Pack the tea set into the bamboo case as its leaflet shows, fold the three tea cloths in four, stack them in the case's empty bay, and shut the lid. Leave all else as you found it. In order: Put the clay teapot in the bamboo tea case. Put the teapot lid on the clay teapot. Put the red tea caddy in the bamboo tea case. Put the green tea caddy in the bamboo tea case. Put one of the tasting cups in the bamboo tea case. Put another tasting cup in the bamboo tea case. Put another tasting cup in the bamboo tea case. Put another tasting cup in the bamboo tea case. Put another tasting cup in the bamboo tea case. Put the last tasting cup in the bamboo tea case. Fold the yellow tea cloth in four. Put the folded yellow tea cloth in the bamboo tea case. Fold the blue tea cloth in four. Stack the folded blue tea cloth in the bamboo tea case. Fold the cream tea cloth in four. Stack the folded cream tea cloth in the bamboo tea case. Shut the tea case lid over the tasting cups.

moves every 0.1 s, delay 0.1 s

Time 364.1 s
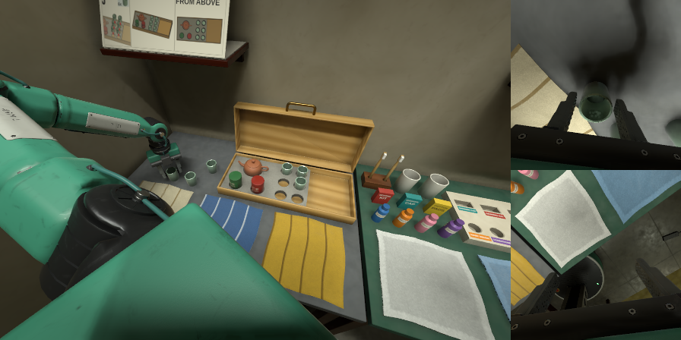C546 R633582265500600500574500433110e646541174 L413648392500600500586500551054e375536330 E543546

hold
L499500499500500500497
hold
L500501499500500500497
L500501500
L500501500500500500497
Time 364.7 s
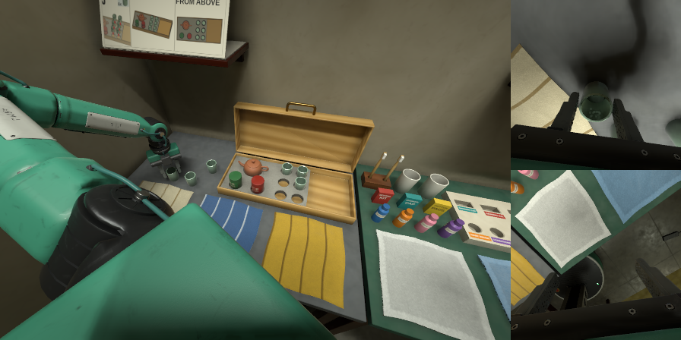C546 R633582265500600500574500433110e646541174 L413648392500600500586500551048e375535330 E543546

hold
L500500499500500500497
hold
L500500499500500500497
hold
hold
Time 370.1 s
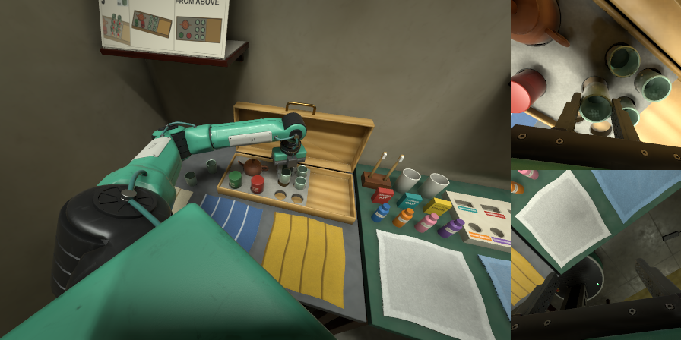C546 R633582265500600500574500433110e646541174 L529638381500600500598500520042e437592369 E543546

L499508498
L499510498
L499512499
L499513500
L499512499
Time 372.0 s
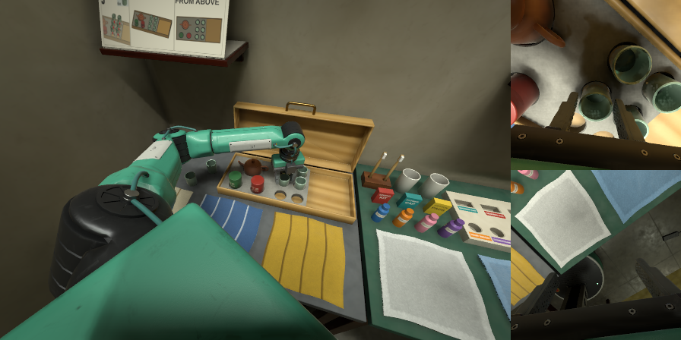C546 R633582265500600500574500433110e646541174 L528645381500600500598500519051e436594368 E543546

L493472499
L481472500
L470477501
L461483504499499500500
L457490506499498500500
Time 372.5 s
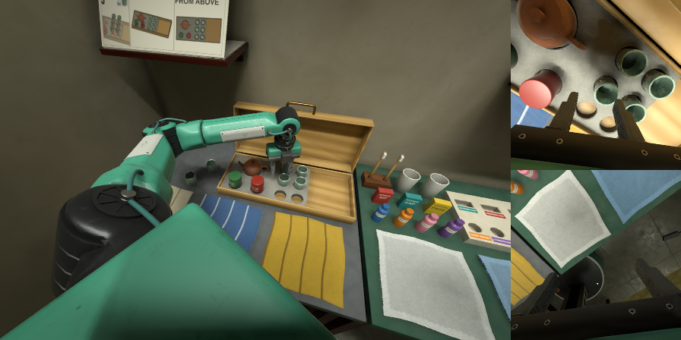C546 R633582265500600500574500433110e646541174 L521631381500600501598500520051e429587368 E543546

L455496510500496500500
L455500512500495500500
L455502513500495500500
L455502513500495500500
L454502513500495501500
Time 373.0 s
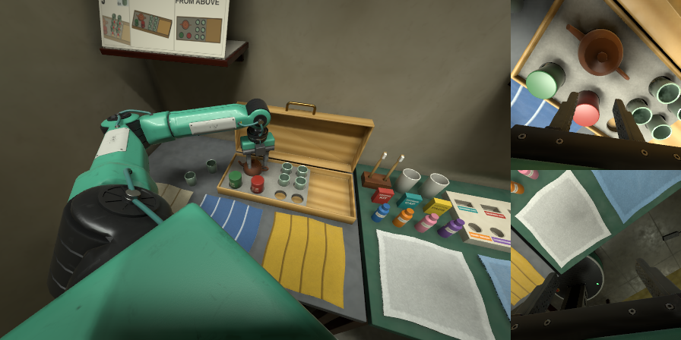C546 R633582265500600500574500433110e646541174 L501629386500600500597500525051e409577362 E543546

L455502514500494501500
L455503514500495500500
L455504514500495500504
L456507515500496500500
L458511516500497500504
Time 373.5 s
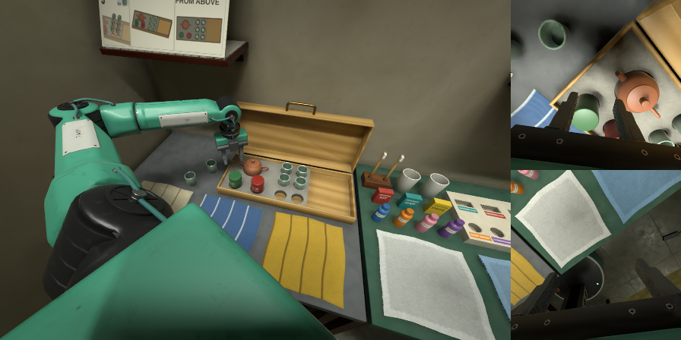C546 R633582265500600500574500433110e646541174 L475630394500600500594500535055e392565353 E543546

L459514517500498500500
L461515517500498500500
L467512514500498500500
L476509510
L488505505
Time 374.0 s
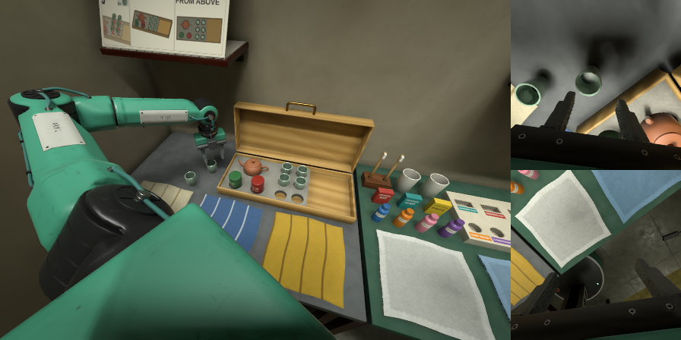C546 R633582265500600500574500433110e646541174 L455636402500600500592500539059e385555347 E543546

L496502501
hold
hold
L500504499
L500510499500500500497
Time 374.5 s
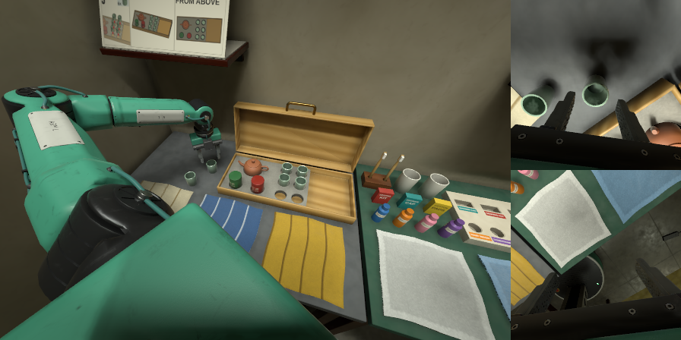C546 R633582265500600500574500433110e646541174 L452638404500600500592500539059e385554346 E543546

L499518499
L499522499
L500520498
L500514499
L499507499
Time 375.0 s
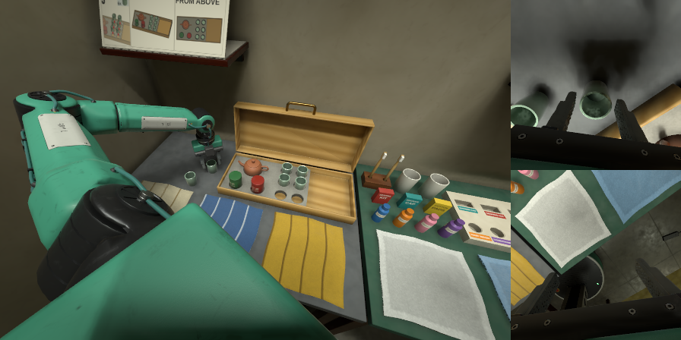C546 R633582265500600500574500433110e646541174 L452646404500600500592500539056e386557348 E543546

hold
hold
hold
L500500499500500500497
hold
L500500499500500500497
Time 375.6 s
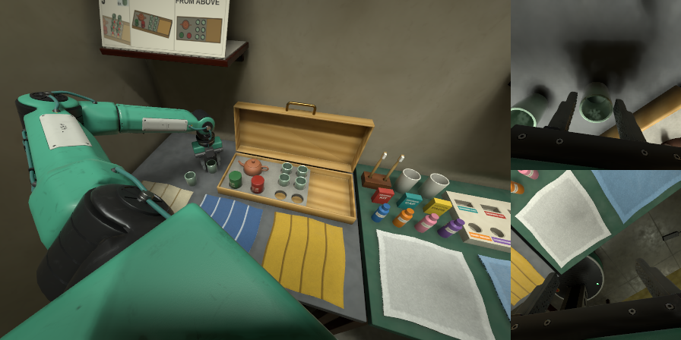C546 R633582265500600500574500433110e646541174 L452647404500600500592500539053e386558348 E543546

hold
L500500500500500500497
hold
L500501499500500500497
hold
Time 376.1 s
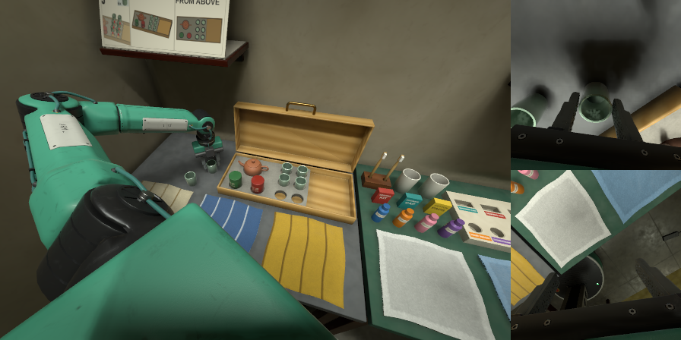C546 R633582265500600500574500433110e646541174 L452647404500600500592500539044e386558348 E543546

L499501499500500500497
hold
L499500499501500500497
hold
hold
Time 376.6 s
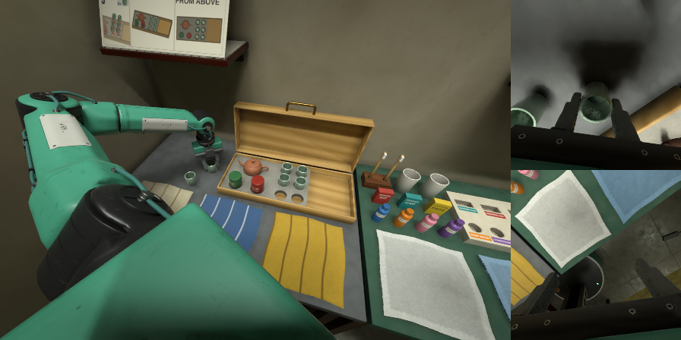C546 R633582265500600500574500433110e646541174 L452647404500600500592500539042e386558348 E543546

hold
L500493500
L501484500
L501472499
L502466497
L505466492
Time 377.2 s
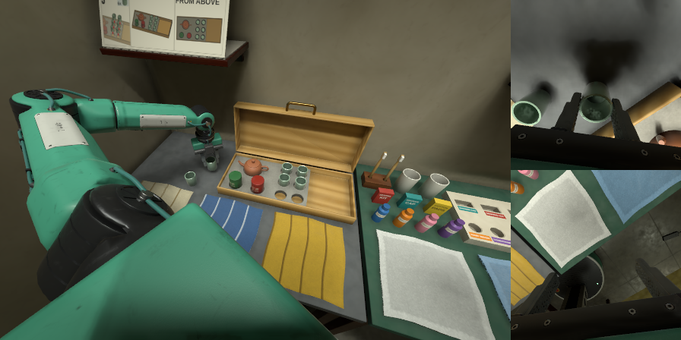C546 R633582265500600500574500433110e646541174 L452641404500600500592500539042e385555347 E543546

L509469484499501500500
L514475474499503500500
L519480467500504500500
L523485464500504500500
L527488466500504500500
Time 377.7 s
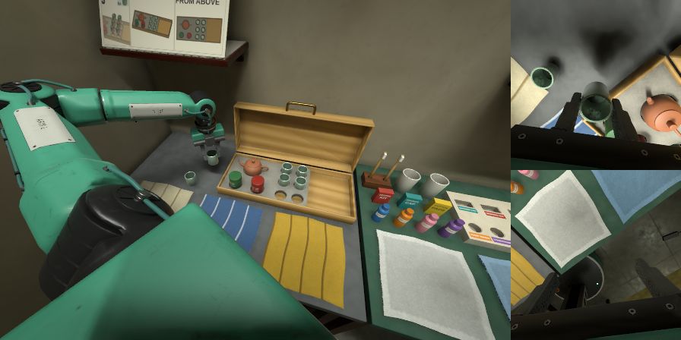C546 R633582265500600500574500433110e646541174 L458626394500600500593500536042e383550344 E543546

L533493473500505500500
L540497479500505500500
L543499482500504500500
L544500483500504500500
L544500483500504500500e532531524
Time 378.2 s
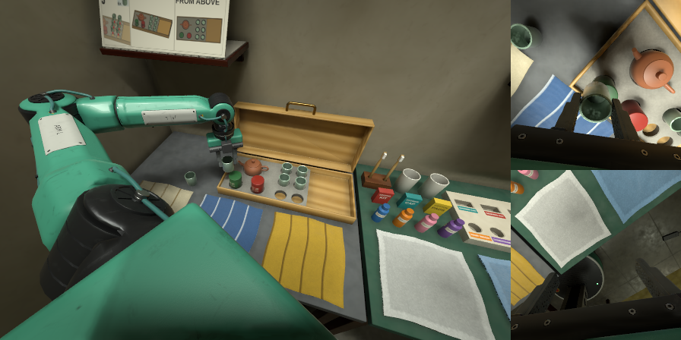C546 R633582265500600500574500433110e646541174 L474623382499600500596500529042e389560351 E543546

L544500483500504499500e534530522
L543499483500505499500e537530520
L543501482499505500500e541529520
L544500483500504500500e544526519
L544501483500504500500
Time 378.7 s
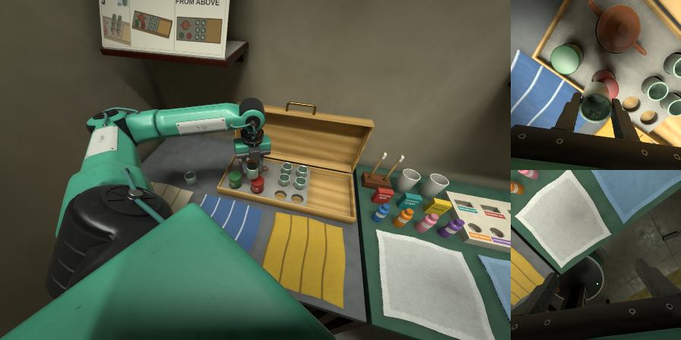C546 R633582265500600500574500433110e646541174 L499622372500600500598500521042e408577362 E543546

L543504484500504500500
L542508485500504499500
L542511486500503499500
L542514487501503500500
L541515488501503500500
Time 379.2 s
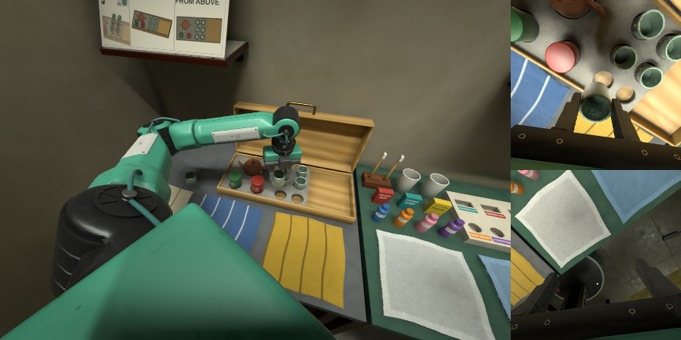C546 R633582265500600500574500433110e646541174 L522625365500600500599500514042e431588368 E543546

L538516489
L527519493500501499500
L516521497500501499500
L506519499
L502514500
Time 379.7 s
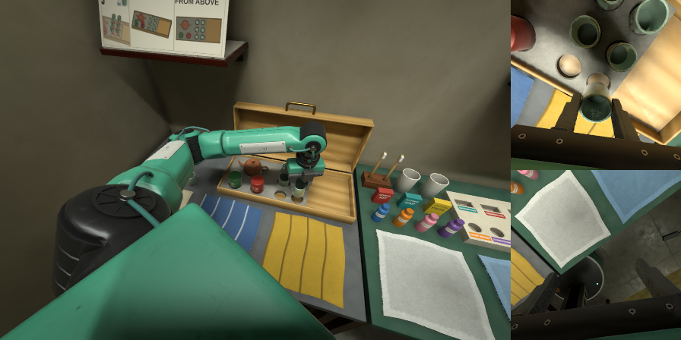C546 R632582265500600500574500433110e646541174 L538633361500600500599500511042e447596369 E543546

L500508500
hold
hold
hold
L499502500
L499505499
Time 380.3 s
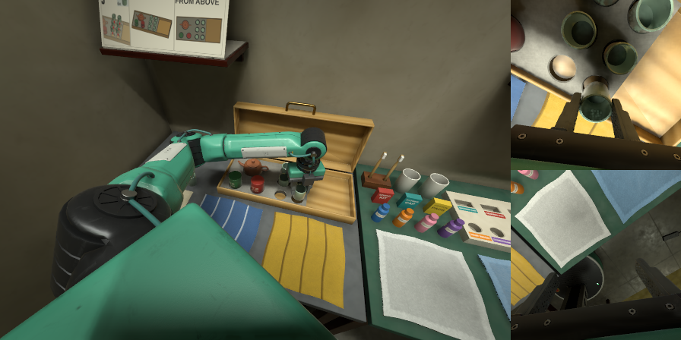C546 R633582265500600500574500433110e646541174 L540638361500600500599500511042e448597368 E543546

L499508499
L499510499
L499512499
L500513499
L500511499
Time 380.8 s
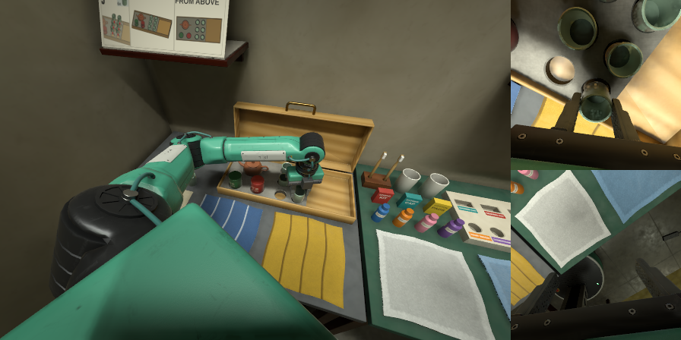C546 R633582265500600500574500433110e646541174 L539642361500600500599500511042e447599368 E543546

L500509498
L500505498
hold
hold
L500501499499500500509
hold
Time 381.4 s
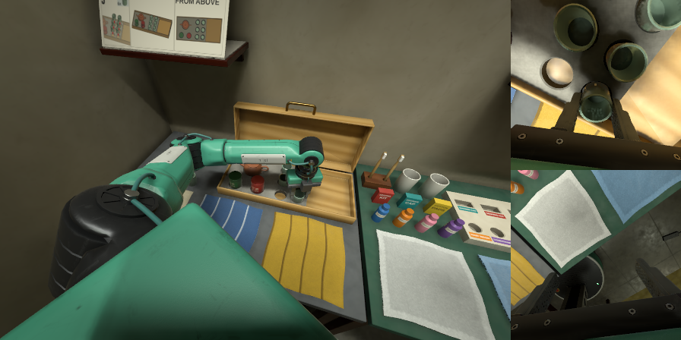C546 R633582265500600500574500433110e646541174 L539645361500600501599500511042e447600367 E543546

hold
hold
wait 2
L499493499
L499486499
L497477499
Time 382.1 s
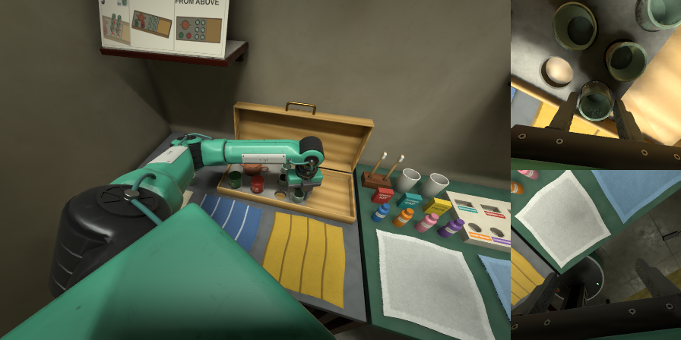C546 R633582265500600500574500433110e646541174 L540645361500600500599500511051e447600367 E543546

L493473499
L481474501
L469481502
L460486504
L456489504
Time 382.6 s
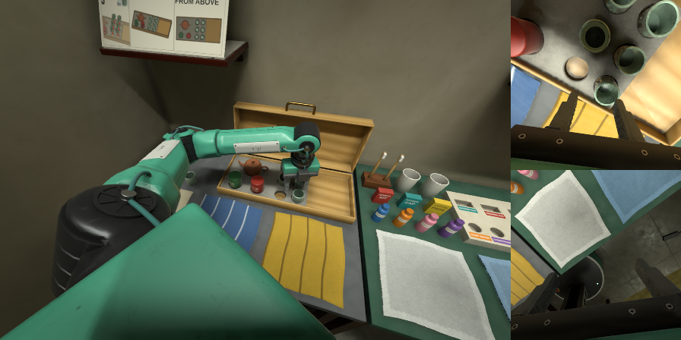C546 R633582265500600500574500433110e646541174 L532632361500600500599500511051e441594369 E543546

L455493506500498500500
L454497508500496500500
L454500510500495501500
L454501511500495501500
L455502511500494500500
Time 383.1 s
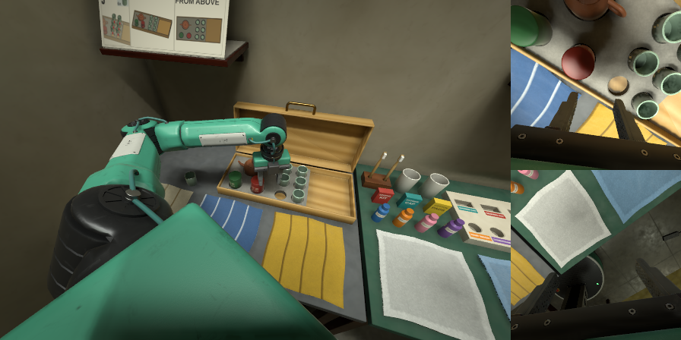C546 R633582265500600500574500433110e646541174 L512629364500600500599500514051e417584365 E543546

L455502511500494500500
L454502511500494500500
L454502511500494500500
L455501511500494500500
L455501511499495500500
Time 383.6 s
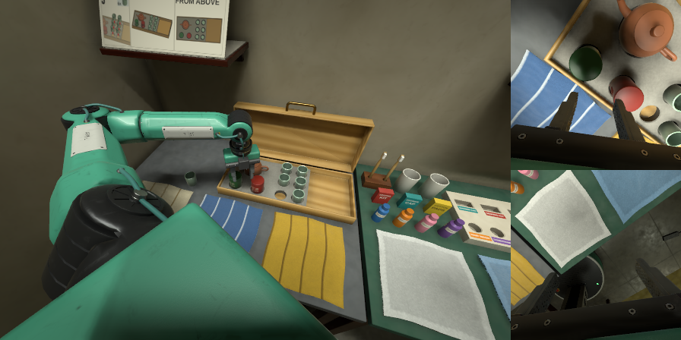C546 R633582265500600500574500433110e646541174 L486630371500600500597500525051e395568355 E543546

L455501511500495500500
L454502511500494500500
L455504511500495500500
L456506511500496500504
L456509512500497501500
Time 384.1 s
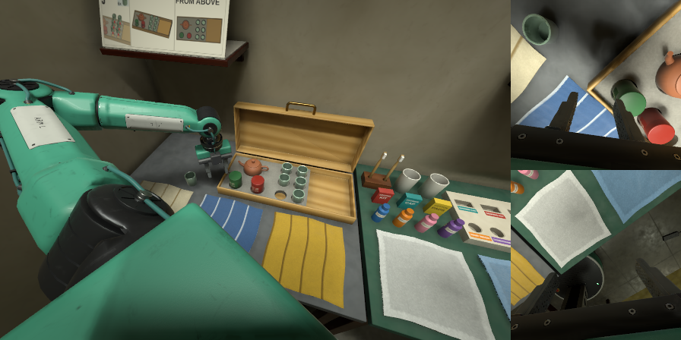C546 R633582265500600500574500433110e646541174 L463631377500600500594500535051e381547342 E543546

L456510512500497501506
L457511513500498500500
L458512512
L465510510500499500500
L475507507
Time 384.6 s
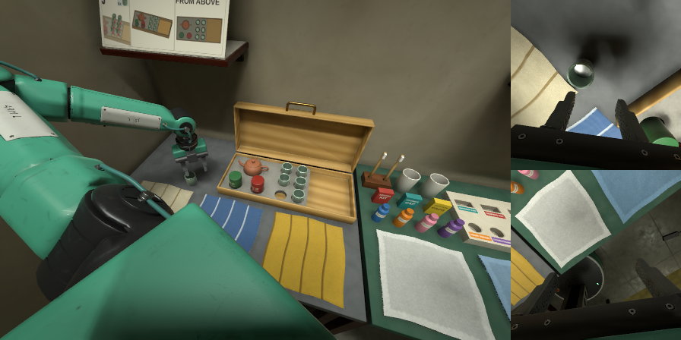C546 R633582265500600500574500433110e646541174 L440636384500600500592500538058e377535334 E543546

L487504503
L496502500500499500503
hold
L500500499
hold
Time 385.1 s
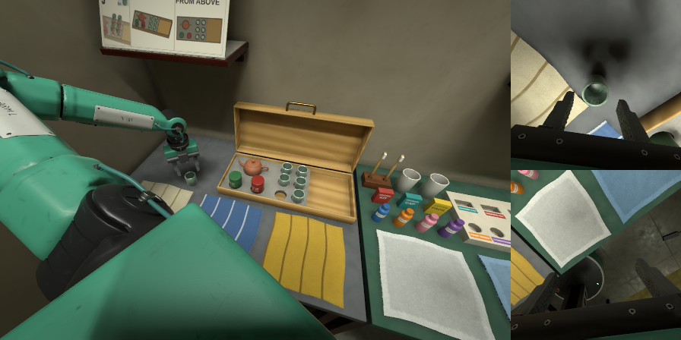C546 R633582265500600500574500433110e646541174 L434637386500600500592500540061e377533332 E543546

hold
L500505499
L500511499501500500497
L499518499
L499522499500501500500
L499519499500500500497
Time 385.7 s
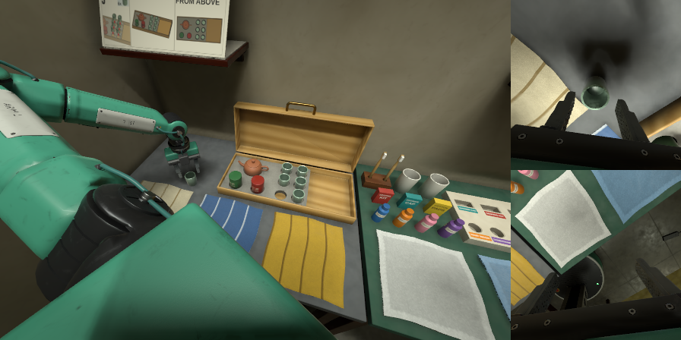C546 R633582265500600500574500433110e646541174 L434641386500600500592500540058e377534333 E543546

L499514499500500500500
L499508499
L500503499
hold
hold
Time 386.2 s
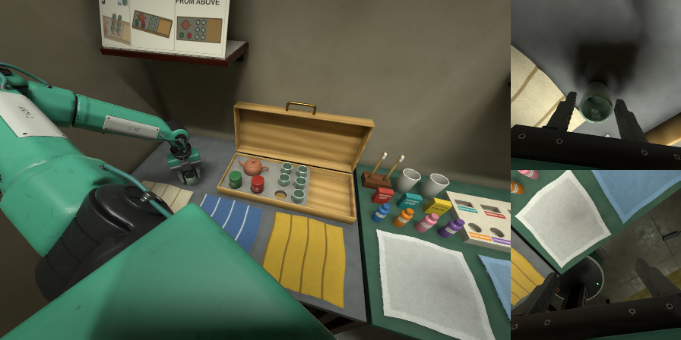C546 R633582265500600500574500433110e646541174 L434648386500600500592500539055e378537336 E543546

L500500499500500500497
hold
hold
L499501499500500500497
hold
L500500499500500500497
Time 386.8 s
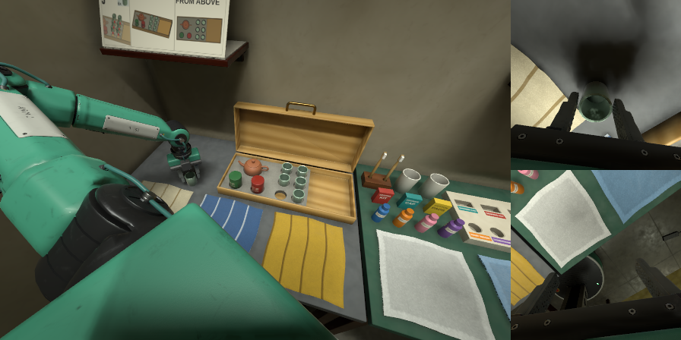C546 R633582265500600500574500433110e646541174 L434647386500600500592500539049e378537336 E543546

L500500500
L500500500501500500497
hold
L499501499500500500497
L499501499
